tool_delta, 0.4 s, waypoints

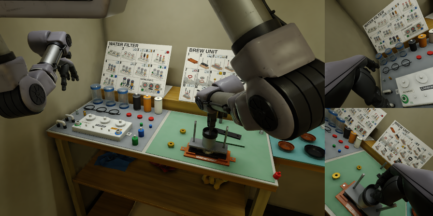R 189 425 666, -2 100 3, 15 -3 99, 6, tips 15 36 124, 21 58 126, 5 54 124, -12 43 56, -28 40 51. L -408 333 862, 0 100 0, -3 0 -100, 96, tips 15 12 123, 26 -105 124, 5 -106 125, -16 -106 122, -40 -102 103. Base. Camera 569, 0 47 88, 100 -1 0

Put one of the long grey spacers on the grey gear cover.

R500500500500500500521t500490500i501509499m500513501r500498509l500498507 L500500500 B500500500
